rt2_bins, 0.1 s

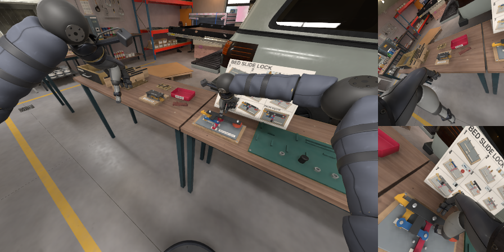R 677 -221 67, -2 1 -100, 80 -60 -2, 28, tips 16 25 124, 23 68 125, 6 68 125, -10 43 56, -22 42 51. L 574 203 248, 0 0 -100, -100 0 0, 96, tips 15 12 123, 21 -106 124, 4 -106 125, -13 -107 122, -28 -104 102. Base. Camera 135 -5 453, 75 -5 -66, -6 -100 0

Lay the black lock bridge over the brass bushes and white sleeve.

0 124 124 135 128 128 128 141 128 126 128 128 130 128 128 130 128 128 127 131 128 127 130 128 128 128 128 128 128 0 128 128 128 128 128 128 128 128 128 128 128 128 128 128 128 128 128 128
